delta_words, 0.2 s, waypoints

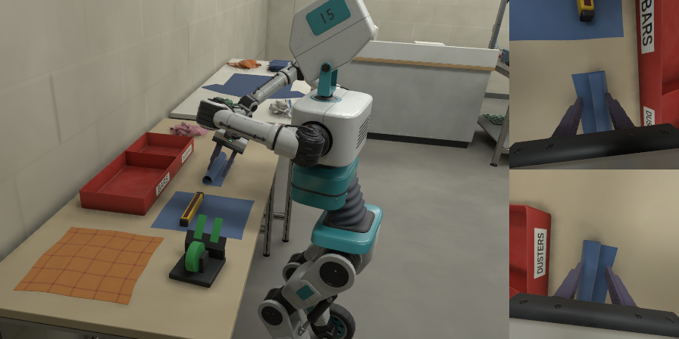R -92 730 1702, -36 93 6, 92 36 -14, 51. L -114 730 1563, -35 93 6, -92 -36 14, 51. Base. Camera 770, 2 42 91, 100 -5 0

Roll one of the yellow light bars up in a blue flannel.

R right 9 up 2 near 2 tipnear 1 tipright 8 open 3 L right 9 up 2 near 1 tipnear 1 tipright 7 open 3 B500500500
